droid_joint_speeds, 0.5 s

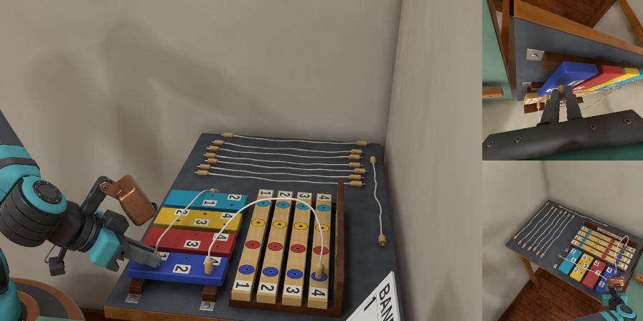R joints 79 -7 125 60 61 -105, 330 -484 60, 79 -7 -61, 8 100 0, 13. Base. Camera 46 -1278 642, 46 78 -43, 86 -51 0

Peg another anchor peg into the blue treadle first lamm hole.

[0.00, 0.00, 0.01, 0.01, -0.01, -0.02, 1.00, 0.000, 0.000, 0.000]
